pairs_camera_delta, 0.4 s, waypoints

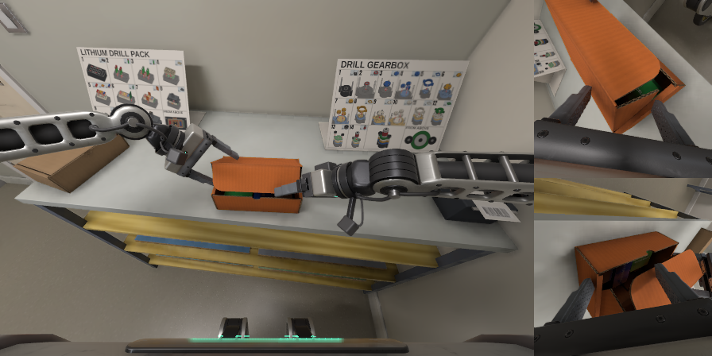R 67 35 440, -64 21 74, -77 -8 -64, 90. L -118 -25 471, 64 38 66, -68 68 27, 89. Base. Head 0 50. Camera 1319, 0 -64 -76

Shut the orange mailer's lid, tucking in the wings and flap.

R: position x=-13 y=-6 z=+8 rotation rx=-5.8 ry=+12.9 rz=+4.4 grip=-1 | L: position x=+8 y=+4 z=+9 rotation rx=-1.2 ry=-7.4 rz=+2.3 grip=+1 | base forward=+0 left=+0 turn_left=+0.0 | head pan=+0.0 tilt=-0.2
